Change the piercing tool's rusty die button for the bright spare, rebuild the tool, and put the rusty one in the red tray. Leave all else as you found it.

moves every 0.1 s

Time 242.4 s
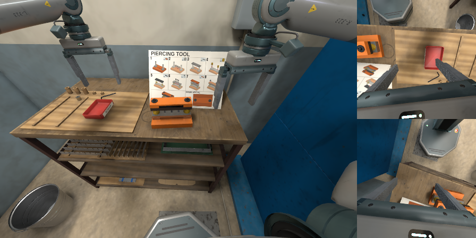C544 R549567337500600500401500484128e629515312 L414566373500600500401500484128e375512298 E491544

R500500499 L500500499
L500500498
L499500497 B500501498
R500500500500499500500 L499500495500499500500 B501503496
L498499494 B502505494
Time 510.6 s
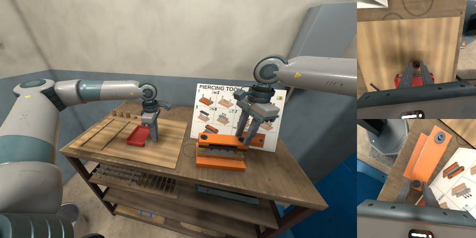C533 R563585338500600500482500598039e628521281 L468610366500600500489500401023e388540340 E522533

R501499498500419500500
R501499499499419500500e500518508
R501500499499419500500
R500500499500419500500
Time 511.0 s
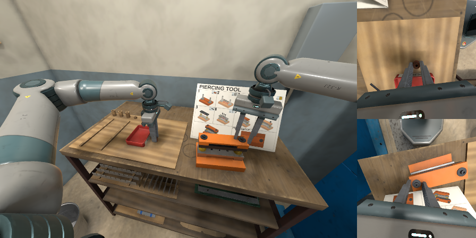C533 R564585338500600500414500551039e628526283 L468610366500600500489500401023e388540340 E522533

R500501499500420500500e500518507
R500500499500434500500
R501500498500457500461
hold
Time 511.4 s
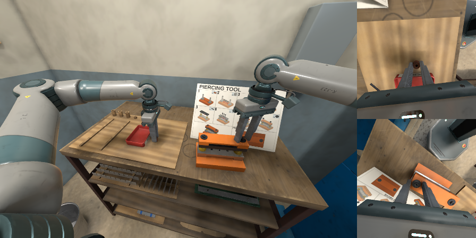C533 R564585338500600500405500470038e629531285 L468610366500600500489500401023e388540340 E522533

hold
hold
hold
R500500498500514500500e496484498
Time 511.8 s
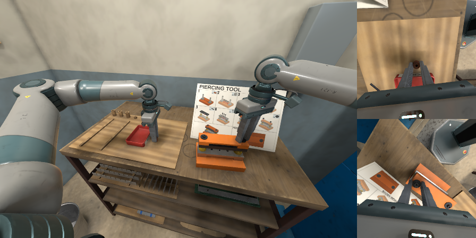C533 R564585338500600500407500463029e629531285 L468610366500600500489500401023e388540340 E522533

R500500498500537500500e495476495
R500500498500559500500
R501500498500573500500
R501500498500579500500e494480496
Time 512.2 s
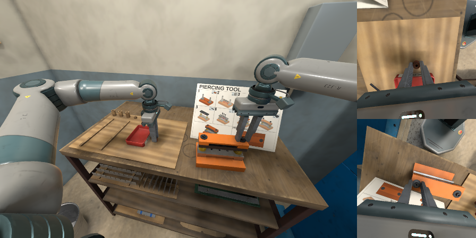C533 R564585338500600500400500509029e628524283 L468610366500600500489500401023e388540340 E522533

R500500498500582500500
R500500498500582500500
R500500499500579500500
R500500499500576500500
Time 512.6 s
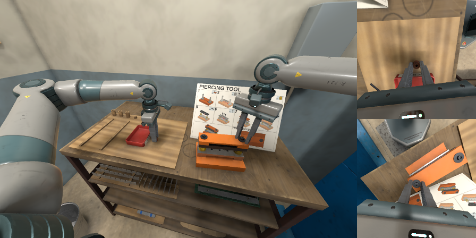C533 R564585338500600500442500581029e627519281 L468610366500600500489500401023e388540340 E522533

R500500499500576500500
R500500499500579500500
R500500499500582500500 L500499499
R500500499500584500500e491479496
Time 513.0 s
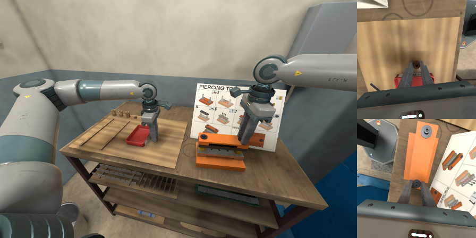C533 R564585339500600500519500598029e625514280 L468610366500600500489500401023e388540340 E522533

R500500499500585500500
R500500499500585500500
R500500499501585500500e486475495
R500499499501585500500
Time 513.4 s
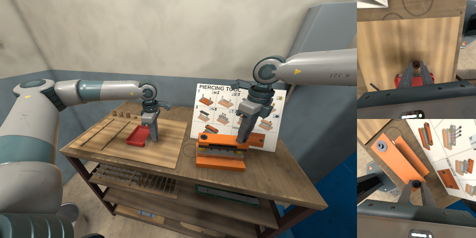C533 R564585338500600499583500556029e623507278 L468610366500600500489500401023e387540340 E522533

R500499499501585500500
R500499499500585500500e481473495
R500499498500585500500
R500500498500585500500
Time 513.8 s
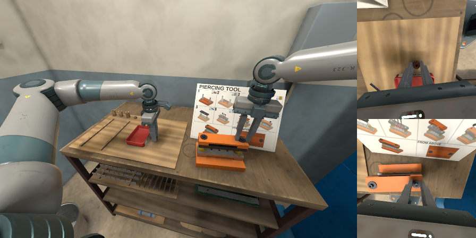C533 R564585339500600500592500461029e618499275 L468610366500600500489500401023e387540340 E522533

R500500498500585499500
R500500498500584500500e470470495
R500500499500585500500
R500500499500581500500
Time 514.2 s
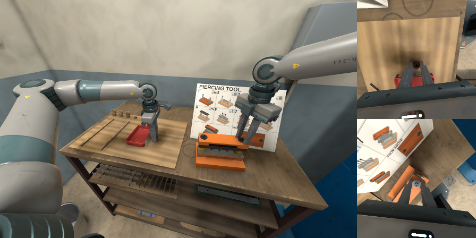C533 R564585339500600500538500407029e611489272 L468610366500600500489500401023e387540340 E522533

R500500499500560500500
R500500499500536500500
hold
hold
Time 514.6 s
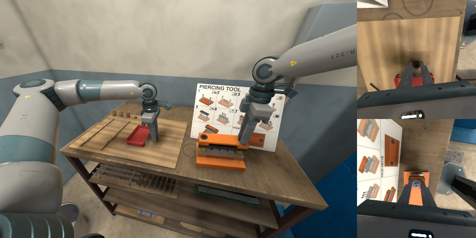C533 R564585339500600500476500403029e605484271 L468610366500600500489500401023e388540340 E522533

hold
hold
R500500499500500500511 L500488499
R500500499500495500500e503506505 L500476499
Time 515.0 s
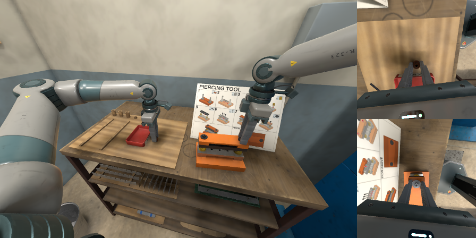C533 R564585338500600500474500403029e605484271 L468610366500600500489500401023e388540340 E522533

R500499499500474500500e519520509 L499464499
R500498499500450500500 L496459500
R501498498500431500500 L485463504500501501500
R501498499500421500500 L472473510500502501500
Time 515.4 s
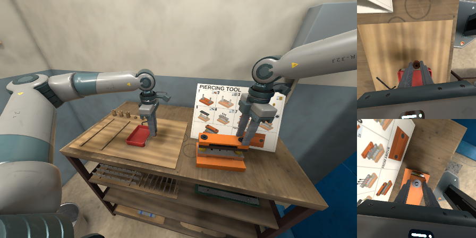C533 R563585338500600500512500401040e611490273 L467599366501600501488501401023e387536339 E522533

R501499499500418500500 L457485515500504501500
R500499499500416500500 L448493518500504500500e469508478
R500499499500416501500 L450497518500504500500
R501499498500415501500e516530510 L457498515500503500500
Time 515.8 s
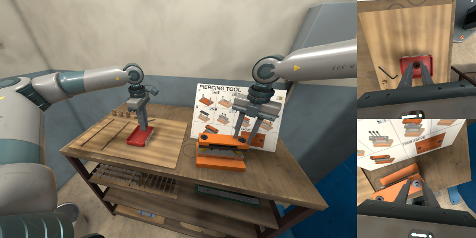C533 R563585338501600500577499437040e619500275 L455595371500600500485500401023e378537332 E522533

R502500498500415501500 L472498509
R502500499500415500500
R501500499500415500500e510526510 L494499501501501501500
R500500499500416500500
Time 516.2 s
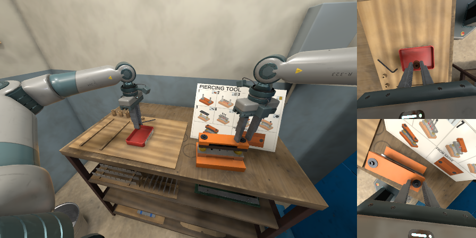C533 R564585338500600500595500531040e623508278 L446595374500600500483500401023e375538330 E522533

R500500499500416500500
R501500498500416500500e506524509
R501500498500415500500
R501499498500416501500e503519508
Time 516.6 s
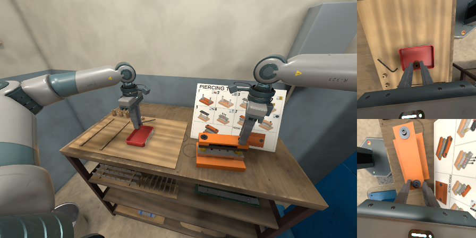C533 R564585338500600500536500593040e626515280 L446595374500600501482501402023e375538329 E522533

R501499499500419500500e501514507
R501500499500423500500
R500500499500425500500e500513507
R500500499500424500500
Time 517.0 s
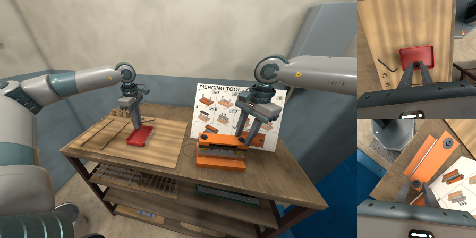C533 R564585338500600500455500589040e628520281 L446595374500600501482501402023e375538330 E522533

R501499499500422500500
R501499498500420500500
R501500498500420500500e500518508
R500500498500419500500
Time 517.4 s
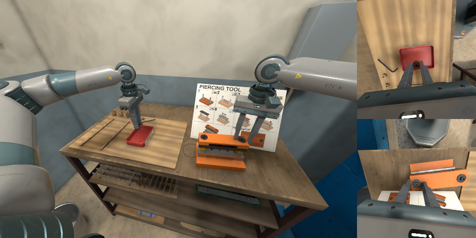C533 R564585338500600500404500527040e629526283 L446595374500600501482501402023e375538329 E522533

R500500499500428500500
R500500499500450500500
R501500499500472499461
hold
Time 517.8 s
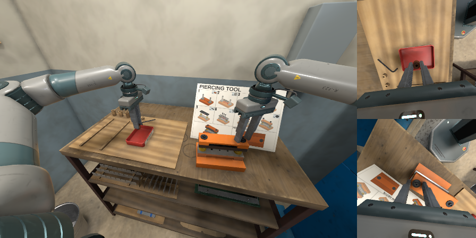C533 R564585339500600500406500466030e629529284 L446595374500600501482501402023e375538329 E522533

hold
R501500498500499500500
R501500498500509500500
R501500498500532500500e497492500
